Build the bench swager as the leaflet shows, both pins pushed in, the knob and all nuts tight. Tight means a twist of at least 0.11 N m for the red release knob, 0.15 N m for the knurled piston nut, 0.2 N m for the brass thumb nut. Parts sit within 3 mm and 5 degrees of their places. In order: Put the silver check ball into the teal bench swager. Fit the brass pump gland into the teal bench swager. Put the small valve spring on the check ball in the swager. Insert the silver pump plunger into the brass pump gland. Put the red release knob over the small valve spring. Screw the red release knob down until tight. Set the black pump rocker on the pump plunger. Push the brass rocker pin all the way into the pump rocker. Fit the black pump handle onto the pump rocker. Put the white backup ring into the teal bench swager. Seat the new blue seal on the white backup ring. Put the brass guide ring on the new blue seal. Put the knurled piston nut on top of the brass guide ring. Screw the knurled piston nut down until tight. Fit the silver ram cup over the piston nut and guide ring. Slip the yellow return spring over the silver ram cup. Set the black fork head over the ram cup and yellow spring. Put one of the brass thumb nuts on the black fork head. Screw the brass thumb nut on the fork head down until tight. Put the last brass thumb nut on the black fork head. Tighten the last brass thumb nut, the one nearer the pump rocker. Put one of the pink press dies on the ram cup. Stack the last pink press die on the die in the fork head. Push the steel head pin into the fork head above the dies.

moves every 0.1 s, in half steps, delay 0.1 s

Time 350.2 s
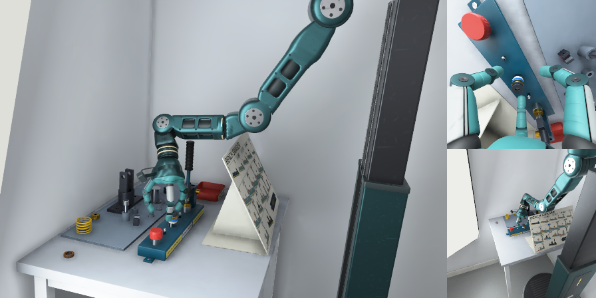C515 R467623525500600500469500595067t500458650i536521650m464521649e525549534

R514512508500456500500t500505494i497498494m503498494
R516512507500454500500t500503495i499499496m502499496
R517512505500456500500t500502496
R515510503500462500500t500501500i499500500m501500500
R509508503500472500500t500501503i496498499m504498499
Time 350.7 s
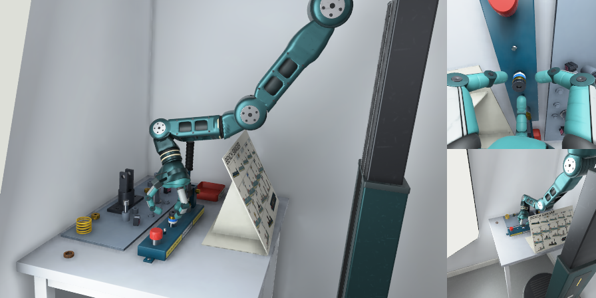C515 R471626526500600500436500577052t500465640i530517639m471517639e522548534

R505504503500484500500t500500499i500500499m500500499
Rt500501500i497498498m503498498
Rt500500498i502501500m498501500
Rt500500499
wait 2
R498500500
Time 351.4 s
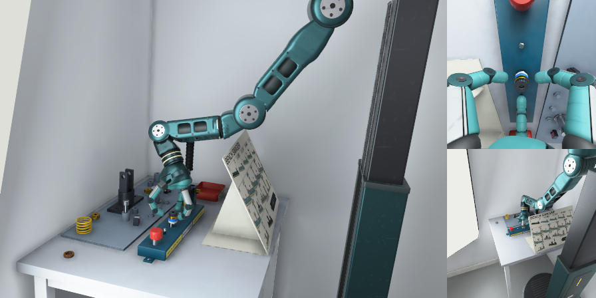C515 R472627527500600500429500570051t500466639i529517639m471517639e521547533

R496500503
hold
hold
hold
Rt500505497i496498497m504498497
hold
